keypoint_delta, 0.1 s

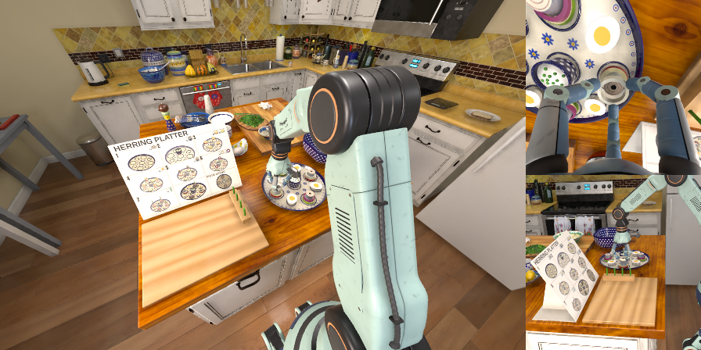R 63 545 509, 1 100 -1, -98 1 -20, 43, tips 0 -30 146, 26 14 146, -25 15 146. Base. Camera 616, 0 70 72, 100 0 0

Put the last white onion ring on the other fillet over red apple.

R500500500485500497513500503t500504499i495497498m503496499 B500500500
